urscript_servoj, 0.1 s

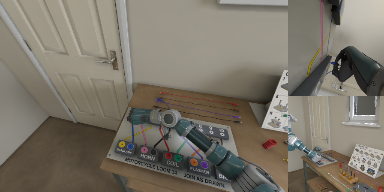R joints 44 23 -63 95 88 -34 -111, 520 174 906, 66 59 -47, -64 77 7, 0, tips 17 35 107, 19 54 109, 6 45 63, -10 43 56, -22 41 51. Torso joints 706. Base. Camera 133 17 1432, 70 18 -69, 24 -97 0
servoj([0.7616, 0.4026, -1.1056, 1.6610, 1.5282, -0.5952, -1.9368])
rq_move(255)
set_thumb([0.017, 0.035, 0.107])
set_index([0.019, 0.054, 0.109])
set_middle([0.006, 0.045, 0.063])
set_ring([-0.010, 0.043, 0.056])
set_little([-0.022, 0.041, 0.051])
set_torso([0.706])
set_base([0.000, 0.000, 0.0000])

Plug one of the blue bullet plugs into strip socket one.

servoj([0.7392, 0.3976, -1.0980, 1.6366, 1.5628, -0.5938, -1.9870])
set_thumb([0.022, 0.059, 0.090])
set_index([0.025, 0.031, 0.090])
set_ring([-0.011, 0.044, 0.056])
set_little([-0.022, 0.041, 0.050])
set_base([0.000, 0.000, 0.0001])
